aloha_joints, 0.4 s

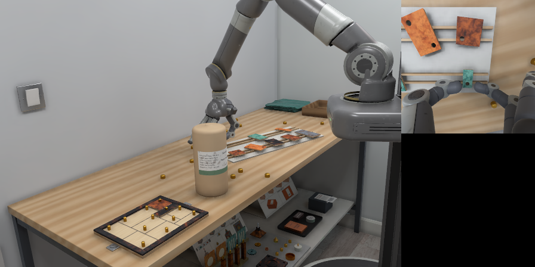R joints 19 44 -10 101 2 42 -90, 556 -253 44, 0 0 -100, 73 68 0, 24, tips 0 -25 158, 30 123 159, 0 22 160, -30 125 157. Torso joints 716. Base. Camera 268 1203 510, 24 -93 -28, -97 -23 -5
[0.333, 0.776, -0.179, 1.759, 0.027, 0.726, -1.576, 0.16, 0.000, -0.025, 0.158, 0.030, 0.123, 0.159, 0.000, 0.022, 0.160, -0.030, 0.125, 0.157, 0.716, 0.000, 0.000, 0.000]

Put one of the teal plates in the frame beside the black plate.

[0.330, 0.786, -0.178, 1.762, 0.033, 0.703, -1.567, 0.15, 0.000, -0.024, 0.158, 0.030, 0.125, 0.157, 0.000, 0.022, 0.160, -0.030, 0.124, 0.157, 0.715, 0.000, 0.000, 0.000]
